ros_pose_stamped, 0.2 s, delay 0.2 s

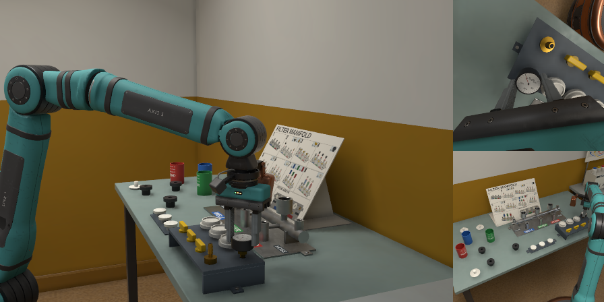R 643 -396 90, 0 0 -100, -76 65 0, 49. Camera 380 -1315 439, 24 96 -16, 97 -24 0
pose: {position: {x: 0.6427, y: -0.3962, z: 0.0897}, orientation: {x: 0.420, y: -0.907, z: -0.001, w: 0.001}}
gripper: {position: 0.0488}

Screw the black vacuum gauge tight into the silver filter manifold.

pose: {position: {x: 0.6580, y: -0.3337, z: 0.1377}, orientation: {x: 0.420, y: -0.908, z: -0.001, w: 0.001}}
gripper: {position: 0.0430}
